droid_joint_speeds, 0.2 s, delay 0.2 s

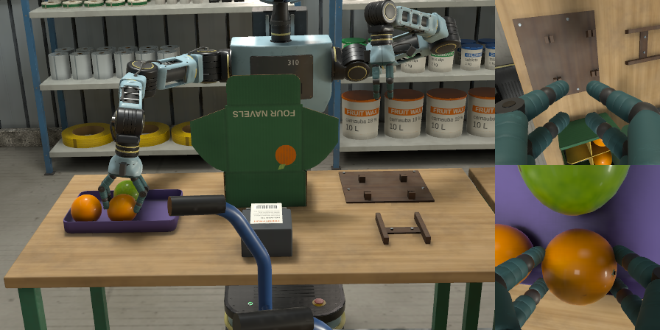R joints 97 45 -107 55 91 -79 -80, 609 -428 59, 10 -16 -98, 0 99 -16, 62, tips 19 -38 131, 19 40 131, -19 39 131, -19 -37 131. L joints 151 71 -115 125 -68 100 43, 376 274 271, 24 4 -97, 96 -15 23, 16, tips 19 16 131, 19 -16 131, -19 -16 131, -19 16 131. Torso joints 603. Base. Camera 2220 -49 792, -93 -3 -36, -2 100 -3

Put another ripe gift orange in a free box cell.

[0.34, -0.03, 0.15, -0.05, -0.02, -0.47, -0.08, 0.58, 0.000, 0.000, 0.000, 0.000, 0.000, 0.000, 0.000, 0.000, 0.000, 0.000, 0.000, 0.000, 0.00, 0.00, 0.00, 0.00, 0.00, 0.00, 0.00, 0.85, 0.000, 0.000, 0.000, 0.000, 0.000, 0.000, 0.000, 0.000, 0.000, 0.000, 0.000, 0.000, 0.000, 0.000, 0.000, 0.00]
